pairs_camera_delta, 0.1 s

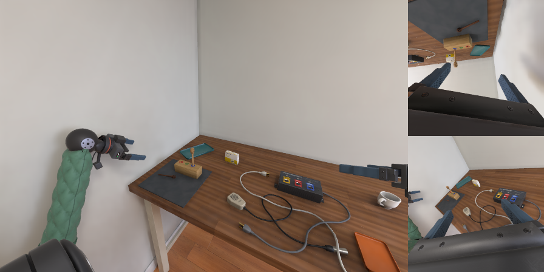R 404 85 400, -34 3 94, 94 8 34, 110. L -304 61 697, 50 20 84, -66 -53 53, 110. Camera 561, 0 -91 -41

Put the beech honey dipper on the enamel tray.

R: position x=+0 y=+0 z=+0 | L: grip=-40
